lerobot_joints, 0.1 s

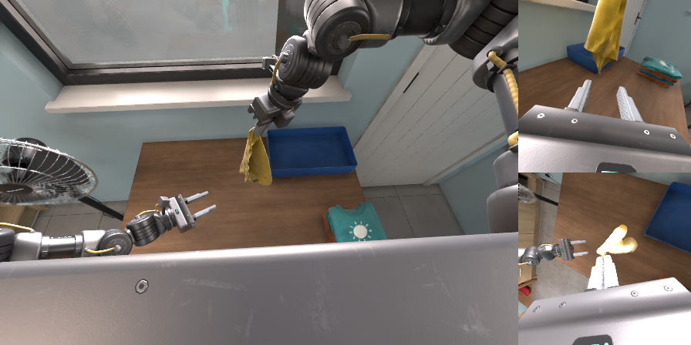R joints 98 21 -94 115 -64 -1 152, 469 -23 432, 8 38 -92, 56 -78 -27, 2. L joints 30 51 -103 100 29 13 39, 381 156 176, 48 -84 -25, -87 -49 -2, 47. Torso joints 936. Base. Camera 115 -3 854, 48 -3 -88, -6 -100 0
{"right_j1.pos": 97.7, "right_j2.pos": 20.7, "right_j3.pos": -93.9, "right_j4.pos": 115.1, "right_j5.pos": -64.0, "right_j6.pos": -0.7, "right_j7.pos": 152.2, "right_grip.pos": 2, "left_j1.pos": 30.3, "left_j2.pos": 51.4, "left_j3.pos": -102.7, "left_j4.pos": 100.4, "left_j5.pos": 29.1, "left_j6.pos": 12.8, "left_j7.pos": 38.6, "left_grip.pos": 43, "t1.pos": 936.5, "forward.pos": 0.0, "left.pos": 0.0, "turn_left.pos": 0.0}

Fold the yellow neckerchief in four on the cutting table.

{"right_j1.pos": 96.6, "right_j2.pos": 21.5, "right_j3.pos": -92.5, "right_j4.pos": 114.2, "right_j5.pos": -64.3, "right_j6.pos": 0.2, "right_j7.pos": 158.0, "right_grip.pos": 5, "left_j1.pos": 26.6, "left_j2.pos": 50.3, "left_j3.pos": -101.6, "left_j4.pos": 100.7, "left_j5.pos": 33.7, "left_j6.pos": 11.4, "left_j7.pos": 37.9, "left_grip.pos": 40, "t1.pos": 938.5, "forward.pos": 0.0, "left.pos": 0.0, "turn_left.pos": 0.0}
